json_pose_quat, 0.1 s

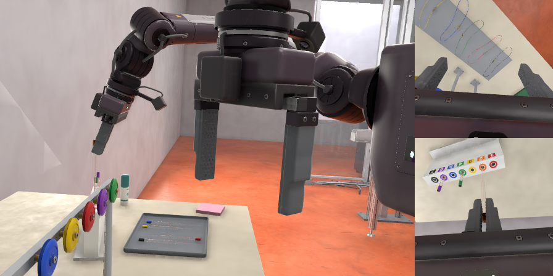R 433 -585 238, 28 -20 -94, 58 82 0, 6. L 500 -41 305, 0 0 -100, 0 100 0, 110. Camera 740 222 397, -59 -79 -15, -81 59 6
{"right": {"position": [0.433, -0.585, 0.238], "rotation": [0.164, 0.297, 0.939, -0.052], "gripper": 0.006}, "left": {"position": [0.500, -0.041, 0.305], "rotation": [0.001, 0.000, -1.000, -0.001], "gripper": 0.110}}

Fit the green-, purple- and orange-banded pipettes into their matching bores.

{"right": {"position": [0.435, -0.584, 0.229]}, "left": {"rotation": [0.000, 0.000, -1.000, 0.000]}}
